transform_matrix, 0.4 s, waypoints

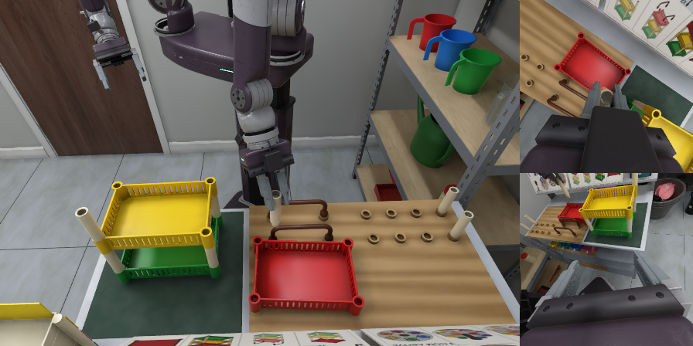R 281 -204 325, 41 70 -59, 82 -56 -10, 94. L 423 379 276, 28 41 -87, 82 -57 0, 23. Base. Camera 813 590 803, -59 -38 -71, -52 86 -3
right matrix: 0.397 0.821 0.411 0.281 0.442 -0.563 0.698 -0.204 0.804 -0.095 -0.587 0.325; gripper: 0.094
left matrix: 0.497 0.822 0.279 0.423 0.714 -0.569 0.407 0.379 0.493 -0.003 -0.870 0.276; gripper: 0.023
base: 0.000 0.000 0.000

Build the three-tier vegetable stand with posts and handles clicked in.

right matrix: 0.396 0.821 0.411 0.281 0.443 -0.563 0.698 -0.205 0.804 -0.095 -0.586 0.325
left matrix: 0.628 0.692 0.357 0.491 0.603 -0.722 0.338 0.302 0.492 0.003 -0.871 0.298; gripper: 0.000
